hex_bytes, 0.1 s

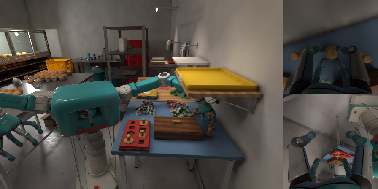R -425 357 421, 41 91 11, 29 -24 92, 100, tips 0 -57 123, 56 0 123, 0 56 123, -56 0 123. L 437 510 800, 50 84 -19, 29 -37 -88, 38, tips 0 26 123, 26 0 123, 0 -25 123, -26 0 123. Base. Camera 567, -1 38 93, 100 2 0

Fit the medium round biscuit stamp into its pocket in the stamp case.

8008008008008008003558008008008008008008008008008008008008008038328307D6803B40800800800800800800800800800800800800800800800
